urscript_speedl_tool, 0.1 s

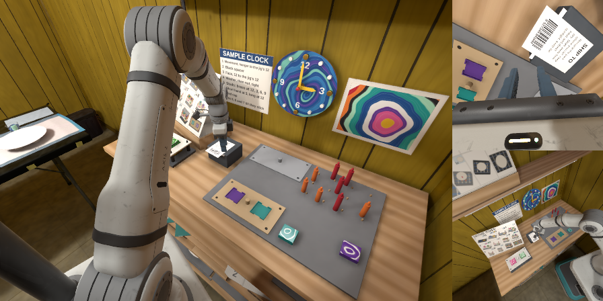R -28 527 688, 8 100 1, 6 -1 100, 31. Camera 660, -2 63 78, 100 4 0

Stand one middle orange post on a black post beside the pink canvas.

speedl(in_tool([-0.215, -0.104, 0.021, -0.04, -0.06, -0.53]), a=5)
rq_move(184)
